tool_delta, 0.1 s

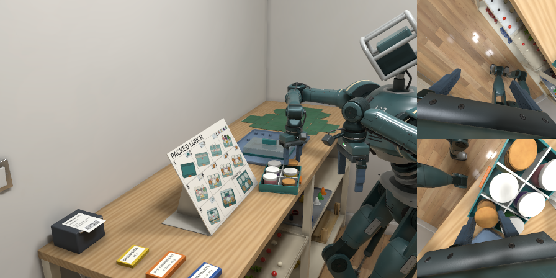R 326 679 1612, -2 100 1, -89 -1 -45, 51. L 394 531 1107, 0 100 0, -10 0 99, 110. Base. Camera 751, -1 34 94, 100 3 0

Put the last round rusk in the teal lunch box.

R501499513500500500498 B500500500
